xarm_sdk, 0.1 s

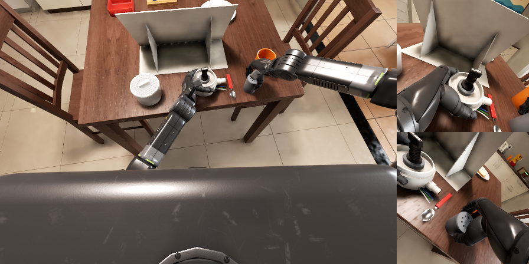R 514 -245 54, 0 0 -100, 96 29 0, 52, tips 15 13 125, 21 80 126, 4 79 126, -12 72 122, -28 74 109. L 521 -41 51, 48 -70 -53, -83 -56 -2, 96, tips 16 9 123, 22 -107 123, 5 -106 126, -11 -103 122, -28 -101 104. Base. Camera 51 -3 655, 37 -1 -93, -3 -100 0
right.set_servo_cartesian([514.1, -245.3, 53.6, 180.0, -0.1, 106.6])
right.set_gripper_position(459)
right.move_thumb(15.2, 12.9, 124.6)
right.move_index(21.4, 80.0, 125.9)
right.move_middle(3.6, 79.4, 125.9)
right.move_ring(-12.5, 71.8, 122.1)
right.move_little(-27.5, 73.9, 109.3)
left.set_servo_cartesian([520.7, -41.0, 50.7, -178.1, -58.0, -57.6])
left.set_gripper_position(850)
left.move_thumb(15.9, 8.5, 123.3)
left.move_index(22.1, -107.2, 123.2)
left.move_middle(4.9, -106.5, 125.8)
left.move_ring(-11.4, -103.2, 122.1)
left.move_little(-28.3, -100.9, 103.8)
base.move(0.0, 0.0, 0.0)

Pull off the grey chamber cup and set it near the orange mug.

right.set_servo_cartesian([514.7, -246.2, 89.5, 179.4, 0.0, 106.3])
right.set_gripper_position(512)
right.move_thumb(15.2, 7.9, 124.6)
right.move_index(21.4, 85.0, 125.9)
right.move_middle(3.6, 84.9, 125.9)
right.move_ring(-12.5, 79.8, 122.1)
right.move_little(-27.5, 82.4, 109.3)
left.set_servo_cartesian([520.0, -41.6, 47.1, -180.2, -58.1, -55.8])
left.set_gripper_position(762)
left.move_thumb(14.9, -32.6, 123.1)
left.move_index(17.2, -78.7, 127.9)
left.move_middle(6.0, -85.0, 127.1)
left.move_ring(-9.5, -92.4, 123.8)
left.move_little(-28.3, -100.9, 103.7)
